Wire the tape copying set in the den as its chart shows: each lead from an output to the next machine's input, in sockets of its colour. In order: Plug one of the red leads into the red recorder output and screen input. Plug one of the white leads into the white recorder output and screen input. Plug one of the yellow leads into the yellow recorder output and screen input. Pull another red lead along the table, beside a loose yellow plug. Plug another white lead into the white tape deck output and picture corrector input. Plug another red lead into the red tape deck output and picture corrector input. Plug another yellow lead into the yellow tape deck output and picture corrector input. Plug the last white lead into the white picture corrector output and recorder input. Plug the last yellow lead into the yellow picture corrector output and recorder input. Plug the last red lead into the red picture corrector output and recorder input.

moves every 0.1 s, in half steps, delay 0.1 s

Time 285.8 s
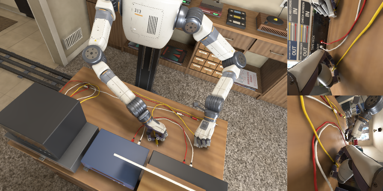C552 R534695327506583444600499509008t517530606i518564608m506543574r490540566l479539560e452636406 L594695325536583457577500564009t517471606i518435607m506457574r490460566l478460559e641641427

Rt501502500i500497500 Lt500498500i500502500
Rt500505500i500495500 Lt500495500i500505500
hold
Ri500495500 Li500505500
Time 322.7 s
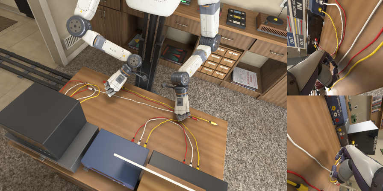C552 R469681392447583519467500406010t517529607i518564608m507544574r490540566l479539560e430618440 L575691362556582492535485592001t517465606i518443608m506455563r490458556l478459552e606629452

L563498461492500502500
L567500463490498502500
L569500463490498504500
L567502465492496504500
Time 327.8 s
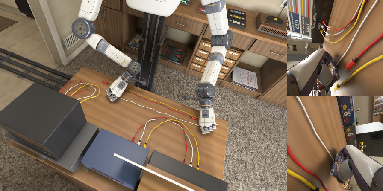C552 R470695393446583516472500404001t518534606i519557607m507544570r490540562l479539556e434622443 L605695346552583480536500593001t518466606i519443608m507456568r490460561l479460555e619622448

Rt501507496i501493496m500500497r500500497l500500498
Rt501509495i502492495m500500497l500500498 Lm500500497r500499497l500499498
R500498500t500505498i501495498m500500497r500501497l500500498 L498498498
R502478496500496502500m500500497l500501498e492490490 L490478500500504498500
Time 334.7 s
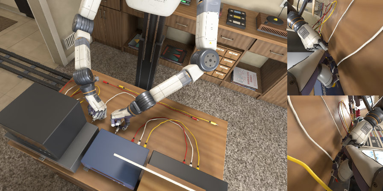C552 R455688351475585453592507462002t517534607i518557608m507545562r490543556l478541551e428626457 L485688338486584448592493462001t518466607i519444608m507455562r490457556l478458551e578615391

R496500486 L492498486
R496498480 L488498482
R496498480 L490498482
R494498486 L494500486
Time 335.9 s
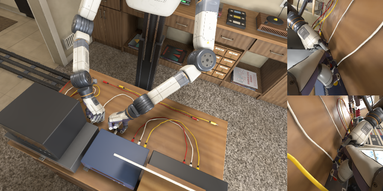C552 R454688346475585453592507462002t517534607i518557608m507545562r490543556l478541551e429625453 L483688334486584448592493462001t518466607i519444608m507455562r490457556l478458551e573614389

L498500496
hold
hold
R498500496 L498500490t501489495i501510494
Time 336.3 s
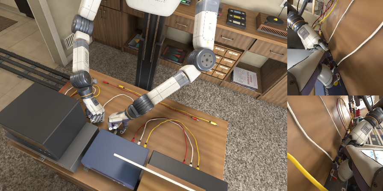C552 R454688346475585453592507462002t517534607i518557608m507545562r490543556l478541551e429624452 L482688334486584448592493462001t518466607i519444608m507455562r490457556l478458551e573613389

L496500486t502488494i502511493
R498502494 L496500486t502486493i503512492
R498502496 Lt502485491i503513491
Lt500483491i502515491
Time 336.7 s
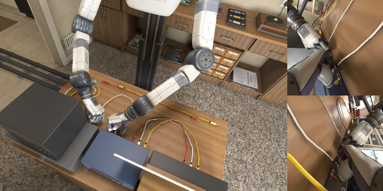C552 R454688345475585453592507462001t517534607i518557608m507545562r490543556l478541551e429624452 L482688332486585449592493462001t520466607i519444608m507455562r490457556l478458551e571613389

R498500498 Li503514491
hold
R498502496t500508496i502492495 Lt500483490
R496502492t500510495i502490494
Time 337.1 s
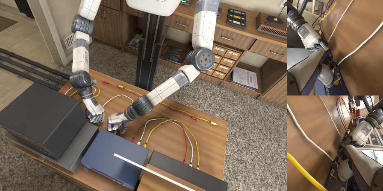C552 R453688345475585453592507462001t517534607i519557608m507545562r490543556l478541551e429624452 L482688332486584448592493462001t520466607i519444608m507455562r490457556l478458551e571613389

R496500490t501511494i503489493
Rt501513493i502488492
R498500494t501514492i501487491
Rt501516491
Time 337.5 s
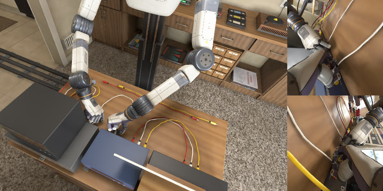C552 R453688344475585453592507462001t516534606i522556607m507545562r490543556l478541551e429624451 L482688332486584448592493462001t520466607i519444608m507455562r490457556l478458551e571613389

Ri499487491
hold
Rt502512493i502489493 Lt499487493i502511494
R500502500t500504498i500496498 L500502498t500495498i501504498
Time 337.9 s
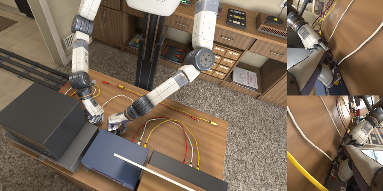C552 R453688344475585453592507462001t516534606i520556608m507545562r490543556l478541551e429624451 L482688332486584448592493462001t520466607i519444608m507455562r490457556l478458551e571613389

R504502504t499499500i499501500 L500502500t500501500i500499500
R504502506t499496501i498503500 L502504504t500504500i499497500
R504502506i499503500 L502502504i499497500
R502502510 L504502510502500500500
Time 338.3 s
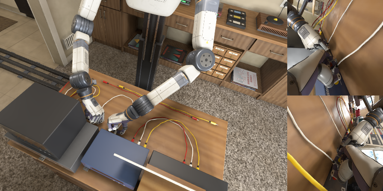C552 R453688345475585453592507462004t516532607i519558608m507545562r490543556l478541551e429624451 L482688332486584448592493462004t520468607i519442608m507455562r490457556l478458551e572613389

R504502514t501501500i499502500m500499504r500498503l500500502 L504502516t499499500i499497500m500501502r500501502l500501501
R504504516m500498507r500497504l500499503 L506504518t498498500m500501506r500502504l500502504
R504506514t502502499m500499509r500498506l501498506 L506506514r500503505l501503504
Ri500501500m499499507l501498505 L504506508m500500506r500501506l501501505
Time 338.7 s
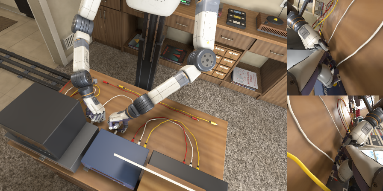C552 R454689348475585453592507462005t516532607i518561608m507543569r490540560l478540554e429625454 L483689335486585449592493462005t519468607i518439608m507456567r490459559l478460554e574614390

Rm499500505r500500503l500500503 Lm500500506
Rr500500502l500500502 Lt499500500m500500506r500500504l500500502
Rr500500502l500500502 Ll500500502
Rm500501501r500500502 Lr500500502
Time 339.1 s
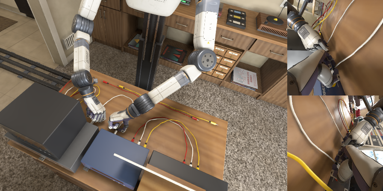C552 R454689348475585453592507462004t517533606i518562608m506543573r490540564l478539559e429625454 L483689336486585449592493462005t518467607i518439608m507457574r490460565l478461558e574614390

Rt500505500i500495500r500500502 Lt500495499i501505500r500500502l501500502
hold
Rt500504500i501495500r500500501 Li500505500
Ri501494500 Lt500503500i500505500
Li500505500
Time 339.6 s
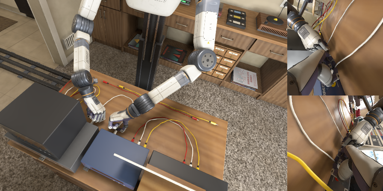C552 R454689348475585453592507462000t518537606i519557608m506544574r490540566l478539559e428625454 L483689336486585449592493462000t518464606i519444608m507456574r490460566l479461559e574614390

Rt500496500i500499499 Li501505499
Rt501505497i501493496m500500499r500500499l501500499 Li501505499
Rt501512493i502487492m500500497r500500497l501500497 Li501505499
Rt502517490i503484489 Lt500497499i500502499
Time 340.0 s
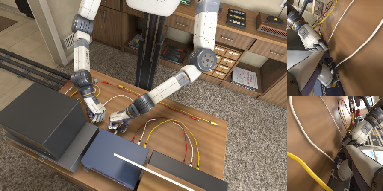C552 R454689348475585453592507462000t518536606i519553607m506544573r490540565l479539559e428625454 L483689336486585449592493462000t518468607i519449608m507456574r490460566l479461559e574614390

Ri503485490m500500497r500500497 Lt500490496i501507495m500500497r500500497l500500498
R500500502t502516491m500500497r500500497l500500498 Lt501486493i502510492
Rm500500497l501500498 Lt501486493i502512492m500500497r500500497l501500497
Ri503485490m500500497r500500497l501501498 Lm500500497r500500497
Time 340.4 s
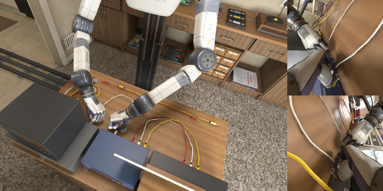C552 R454689348475585453592507462000t518538605i519552607m506544570r490540562l479539556e428625454 L483689336486585449592493462000t518465606i521450607m507456572r490460564l479461558e574614390

Rm500500497r500501497l500501498 Lt501489495i502510494m500500497r500500497l501499498
Lt500492496i501508495m500500497r500500497l500500498
Rt502516490m500500497r500501497l500500498 Lm500500497r500500497l500500498
Lm500500497l500500498
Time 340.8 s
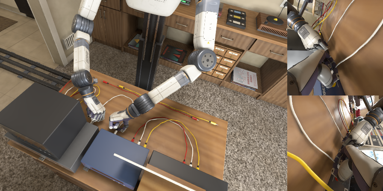C552 R454689348475585453592507462000t517538606i519552607m506544566r490541558l479540553e428625454 L483689336486585449592493462000t518465606i520450608m507456568r490460560l479460554e574614390

R500500500m500500497r500501498l500501498 Lm500500497r500499497l500499498
R498500496 L498500496m500500497l500499498
R498500492 L496500492r500499498
R496498488m500501499r499501499 L494498488i500508495m500499498r500499498l500499499
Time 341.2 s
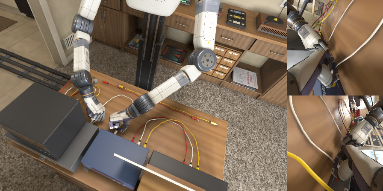C552 R454690348475585454592507462000t517538605i519552607m506544563r490542556l478541551e429625454 L483690336486585449592493462000t518465606i521450607m507456564r490459558l479459552e574614390

R494498484 L494498484t501490495i501509494l500499499
R492498482 L494500482t501488494i501511493r500499499
R492500482 L494500482t501486493i502512492r499498499
Lt501485492i503513491
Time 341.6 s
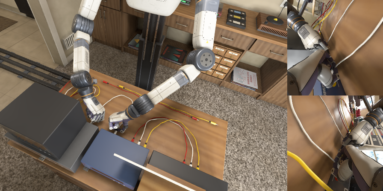C552 R454690347475585454592507462000t518538605i519552607m506545562r490542556l478542551e429625453 L483690335486585449592493462000t518465605i519450607m507455563r490458556l478458551e572614390

R494498482 Lt501483491i503515490
hold
hold
hold
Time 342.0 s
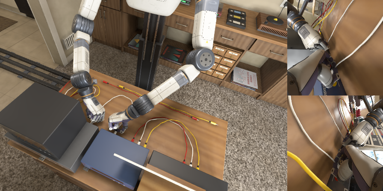C552 R454690347475585454592507462000t518538605i519552607m506545562r490542556l478542551e429624452 L483689334486585449592493462000t518465605i520450607m507455563r489457556l478458551e572614390

L496500486i503515489
L494500484
L494500484
Li503515490
hold
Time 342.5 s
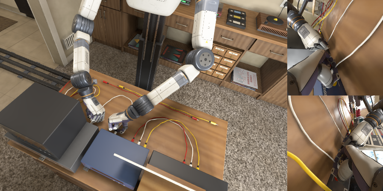C552 R454689347475585454592507462000t518538605i519552607m506545562r490542556l478542551e429624452 L482689334486585449592493462000t518465605i520450606m507455563r489457556l478458551e571614390

hold
R492498482
R490498480
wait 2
R490498478
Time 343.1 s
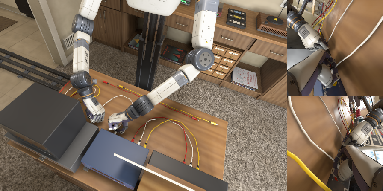C552 R454689346475585454592507462000t518538605i519552607m506545562r490542556l478542551e429624452 L482689334486585449592493462000t518465605i520450607m507455563r489457556l478458551e571614390

R490498474
R490498474
hold
hold
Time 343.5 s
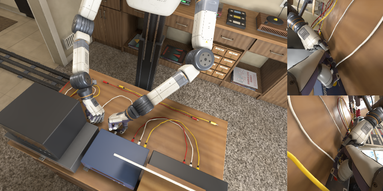C552 R453689345475585454592507462000t518538604i519552607m506545562r490542556l478542551e429624451 L482689334486585449592493462000t518465605i520450607m507455563r489457556l478458551e571614390

R494500490 L498500492
R498500498 L500500498
R500500502 L500500502
R500500506 L502500504
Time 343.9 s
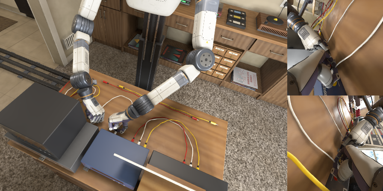C552 R454689346475585453592507462000t518538605i519552607m506545562r490542556l478542551e429624452 L483689334485585449592493462000t518465605i520450607m507455563r489457556l478458551e572614390

Lt502483491
hold
Lt501485492i503514490
Lt501489495i502510494m500499499
Lt500492497i501508496
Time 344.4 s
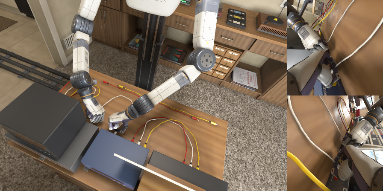C552 R453689346475585453592507462000t518538605i519552607m506545562r490542556l478542551e429624452 L483689334486585449592493462000t518464606i519450607m507455563r489457556l478458551e573614390

hold
L502500502i501508495
L502500504
hold
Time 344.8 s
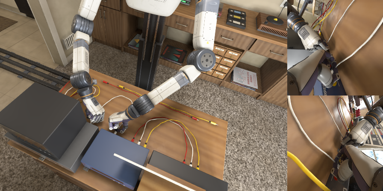C552 R453689346475585453592507462000t518538605i519552607m506545562r490542556l478542551e429624452 L483689335486585449592493462000t518465607i521450608m507454562r489457556l478458551e573614390

Lt501490495i501509494m500501501
Lt501488494i501511493
Lt501487493i502512491
Lt501485492i503514490
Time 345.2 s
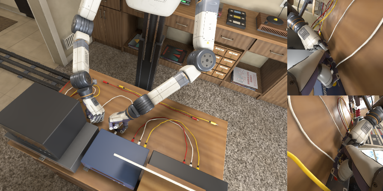C552 R453689346475585453592507462000t518538605i519552607m506545562r490543556l478542551e429624452 L483689335486585449592493462000t518464606i519450608m507455563r489457556l478458551e573614390

Lt502484491i504515489
Rt502516491r500501500 Lt502483490
Rt501511494i502490493m500500502r500499502l500499501 L500500502t501488493i502510492m500500502r500501502l500501501
R500500500t500502499i500500498m500499504r500498506l501499503 L500500500t500496497i500498497m500500504r500501504l500501503
Rt500496501i499508500m500499509r500498509l501498507 Lt500502500i499490500m500502508r501504507l501503506
Rt500494501i498509500m500499506 L498500500t500503500i499489500m499501509r500502508l501502507
Ri499508501 Lt500505501i499490501
Ri499503501m500500502r500500502l500500502 Lt500503501i499496501
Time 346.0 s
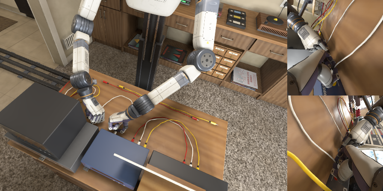C552 R453689346475585453592507462003t517534606i518560607m506543570r490541565l479539558e429624452 L483689335486585449592493462002t518466606i519440607m506457572r490460564l479461558e573614390

Rt500499500m500500502l500500502 Lt500501500i499500500m500500502
R504490506t500497500i500502500m500500502 L504490506t500503500i499498500r500500501l500500501
R508474520m500500502 L510474520i500498500
R517460538500506500500m500500502 L529460531500494500500
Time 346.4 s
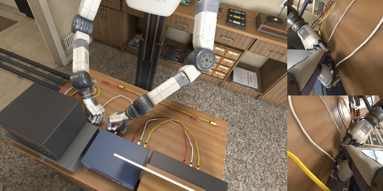C552 R454688347475585453592507462007t517531606i518563608m506543572r490540566l478539560e428625454 L483688335486585449592493462007t518469606i518436608m506457574r490460566l478461559e576614390

R523456550498514502500m500500502 L553454533498486502500
R527460551498524502500 L580456524498478502500
R523468546498528502500 L600462516498470502500
R523474540498530500500 L606466510498466502500
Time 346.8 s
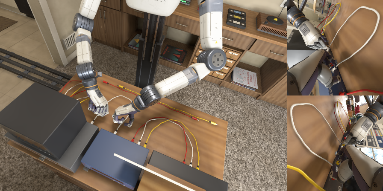C552 R458680356469584456588507452009t517530606i518564608m506543574r490540566l478539560e430629466 L495680341490584447596493472009t518471606i518435608m506457575r490460566l478461560e593614395

R523478540498530500500 L610470508498464502500
R525478544498532500500 L610470508498464502500
R523482546498534502500e579528557 L612472508498464500500
R525486546498536502500e581524554 L610476510498462500500
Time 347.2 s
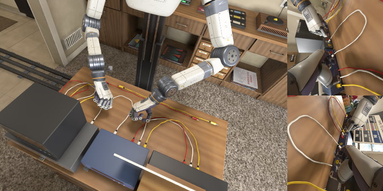C552 R461676363462584461578506437009t517530606i518565608m506543574r490540566l478539560e437633473 L514674342500583445600495493009t518471606i518435608m506457575r490460566l478461560e607614404

R525490548498538502500e569518551 L614484510498460502500
R525494546498538502500e553510545 L612494512498460502500
R523500548498538500500e549506541 L610500512498460502500
R525504548498538500500e549504539 L608502514500460500500
